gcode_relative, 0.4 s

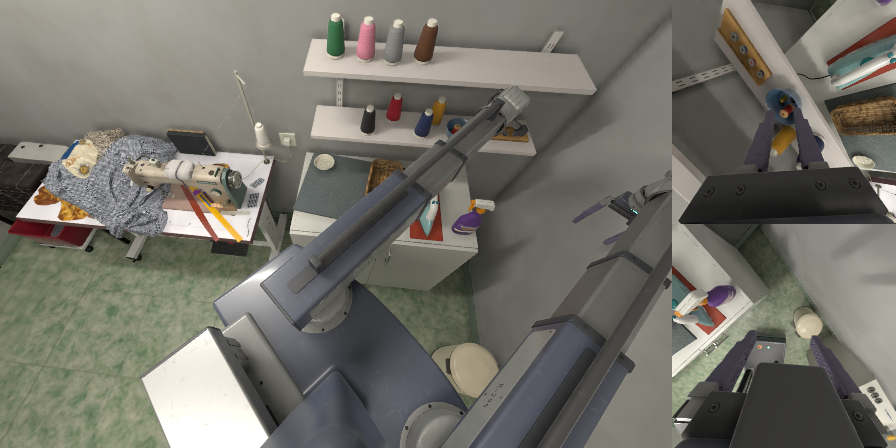R 793 -170 410, 0 0 -100, 0 -100 0, 80. L 838 274 454, 52 27 -81, -82 -11 -56, 27. Camera 3 49 1091, 30 36 -88, 77 -64 0

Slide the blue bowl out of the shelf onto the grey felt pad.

T2 G91 G1 X7.3 Y15.6 Z8.7 A-3.1 B-5.3 C15.2 S26.8
